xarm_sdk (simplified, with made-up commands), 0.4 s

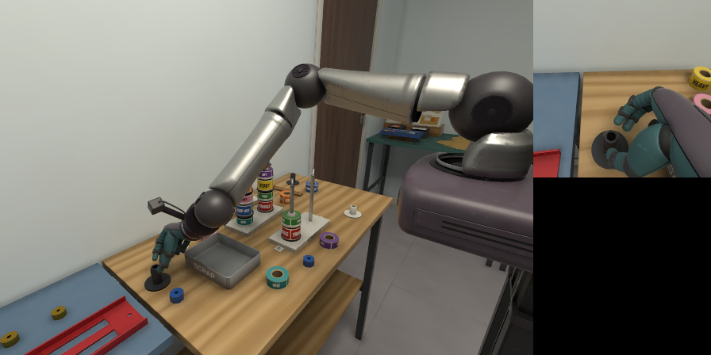R 608 336 858, 22 45 -87, 90 -44 0, 31, tips 15 24 124, 24 71 125, 6 70 125, -10 40 66, -21 39 60. Base. Camera 61 599 1283, 59 -73 -35, -78 -63 0
arm.set_servo_cartesian([607.6, 336.0, 858.3, -179.9, -29.9, 63.8])
arm.set_gripper_position(277)
arm.move_thumb(15.4, 24.1, 124.1)
arm.move_index(23.7, 70.6, 125.0)
arm.move_middle(6.4, 70.3, 124.8)
arm.move_ring(-9.9, 40.2, 66.3)
arm.move_little(-21.5, 39.1, 59.7)
base.move(0.0, 0.0, 0.0)

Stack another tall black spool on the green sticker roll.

arm.set_servo_cartesian([612.3, 344.5, 831.2, -180.0, -30.1, 63.8])
arm.set_gripper_position(192)
arm.move_thumb(15.4, 28.1, 124.0)
arm.move_index(23.7, 64.5, 125.0)
arm.move_middle(6.4, 64.2, 124.8)
arm.move_ring(-9.7, 40.3, 65.8)
arm.move_little(-21.5, 38.8, 59.9)
